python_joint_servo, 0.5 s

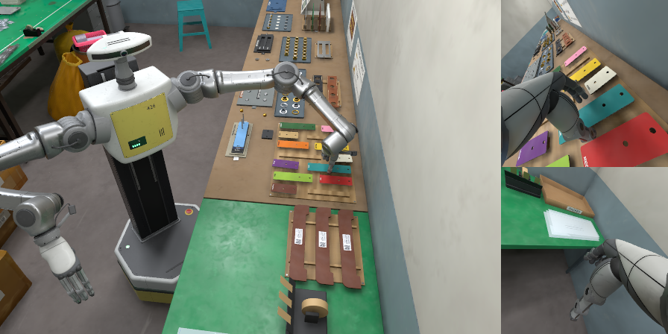R joints 6 97 -9 135 62 -59 56, 518 -427 190, 0 0 -100, 100 0 0, 104, tips 9 -10 133, 25 112 135, 7 113 135, -11 113 131. L joints 71 76 -96 63 -97 91 -44, 538 631 32, 0 0 -100, 70 -72 0, 65, tips 12 -10 134, 26 -91 136, 7 -91 136, -11 -44 71. Torso joints 657. Base. Camera 1272 -376 1139, -58 45 -68, 62 78 -2
right.servo_j([0.111, 1.688, -0.163, 2.351, 1.091, -1.027, 0.974])
right.gripper.move(0.104)
right.move_thumb(0.009, -0.010, 0.133)
right.move_index(0.025, 0.112, 0.135)
right.move_middle(0.007, 0.113, 0.135)
right.move_ring(-0.011, 0.113, 0.131)
left.servo_j([1.243, 1.320, -1.678, 1.092, -1.688, 1.597, -0.765])
left.gripper.move(0.065)
left.move_thumb(0.012, -0.010, 0.134)
left.move_index(0.026, -0.091, 0.136)
left.move_middle(0.007, -0.091, 0.136)
left.move_ring(-0.011, -0.044, 0.071)
torso.move(0.657)
base.move(0.000, 0.000, 0.000)

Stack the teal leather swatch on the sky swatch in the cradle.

right.servo_j([0.109, 1.689, -0.161, 2.352, 1.091, -1.026, 0.974])
left.servo_j([1.218, 1.299, -1.678, 1.067, -1.688, 1.572, -0.764])
left.gripper.move(0.044)
left.move_thumb(0.014, -0.022, 0.134)
left.move_index(0.026, -0.079, 0.136)
left.move_middle(0.007, -0.082, 0.136)
left.move_ring(-0.011, -0.044, 0.070)
